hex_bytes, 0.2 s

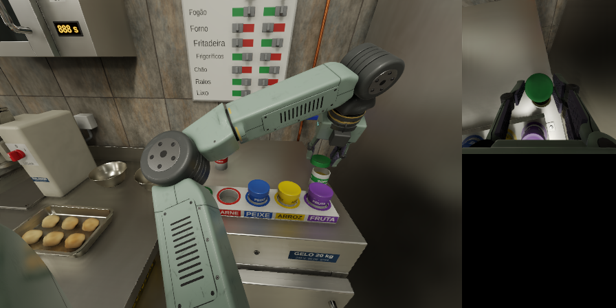R 260 246 417, 12 91 40, 96 0 -29, 52. Base. Camera 343, 0 50 87, 100 0 0

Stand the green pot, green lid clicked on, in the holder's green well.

74D8297BF800800800A56800800800
